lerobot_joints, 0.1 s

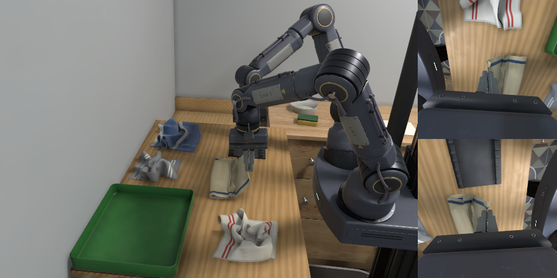R joints -22 30 2 102 -19 63 -54, 409 -82 109, -10 0 -100, -100 1 10, 2. L joints 2 30 30 104 -32 68 -47, 407 107 109, -10 0 -100, 100 -1 -10, 2. Torso joints 486. Base. Camera 418 1105 706, 10 -88 -46, -99 -13 2
{"right_j1.pos": -22.1, "right_j2.pos": 29.8, "right_j3.pos": 1.6, "right_j4.pos": 101.8, "right_j5.pos": -18.8, "right_j6.pos": 63.3, "right_j7.pos": -54.2, "right_grip.pos": 2, "left_j1.pos": 2.3, "left_j2.pos": 30.3, "left_j3.pos": 29.5, "left_j4.pos": 103.8, "left_j5.pos": -32.5, "left_j6.pos": 67.8, "left_j7.pos": -46.7, "left_grip.pos": 2, "t1.pos": 485.7, "forward.pos": 0.0, "left.pos": 0.0, "turn_left.pos": 0.0}

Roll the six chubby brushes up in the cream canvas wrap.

{"right_j1.pos": -20.6, "right_j2.pos": 32.2, "right_j3.pos": 1.9, "right_j4.pos": 96.4, "right_j5.pos": -17.2, "right_j6.pos": 67.8, "right_j7.pos": -56.8, "right_grip.pos": 0, "left_j1.pos": 3.0, "left_j2.pos": 33.3, "left_j3.pos": 30.9, "left_j4.pos": 98.5, "left_j5.pos": -32.3, "left_j6.pos": 72.9, "left_j7.pos": -47.9, "left_grip.pos": 0, "t1.pos": 485.3, "forward.pos": 0.0, "left.pos": 0.1, "turn_left.pos": 0.0}
